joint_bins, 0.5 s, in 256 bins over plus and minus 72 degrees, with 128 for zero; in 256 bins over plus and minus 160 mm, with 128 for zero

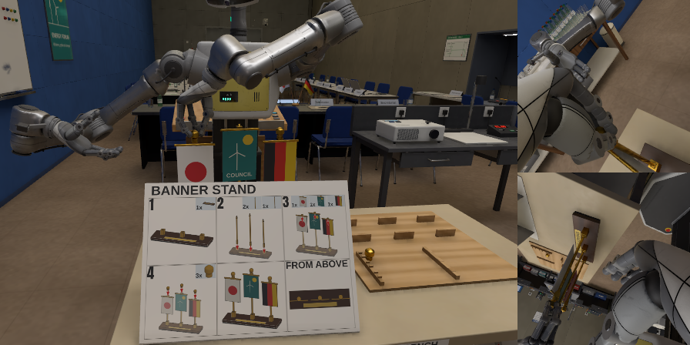R joints -10 53 20 89 -53 100 -76, 407 -427 293, 23 91 33, -10 36 -93, 104, tips 9 -10 133, 25 112 135, 7 113 135, -11 113 131. L joints 107 27 -104 85 -28 45 107, 483 -166 312, 0 0 -100, 50 87 0, 3, tips 17 -40 133, 24 -49 132, 6 -69 136, -12 -57 132. Torso joints 787. Base. Camera 1476 -156 509, -94 16 -31, 16 99 2

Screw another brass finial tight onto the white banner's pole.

128 128 128 128 128 128 128 255 128 128 128 128 128 128 128 128 128 128 128 128 125 106 134 88 125 192 63 0 128 124 126 127 131 126 128 132 126 128 128 128 128 128 128 128
